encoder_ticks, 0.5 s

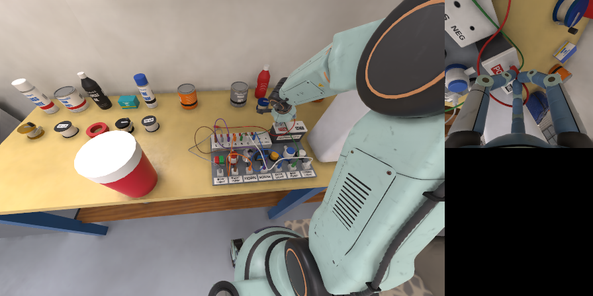R joints 3 16 116 126 -27 -92, 523 -120 150, 40 -40 -83, 58 -59 56, 4, tips 0 -14 147, 8 2 140, -8 1 141. Torso joints 317. Base. Head -5 55. Camera 41 204 639, 57 -5 -82, -9 -100 0
2080,2231,3369,3477,1737,1003,4,0,-14,147,8,2,140,-8,1,141,317,0,0,2048,1992,2673

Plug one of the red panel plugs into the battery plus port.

2082,2242,3370,3457,1746,1024,0,0,-8,145,-8,-3,130,7,-3,130,317,0,0,2048,1992,2673
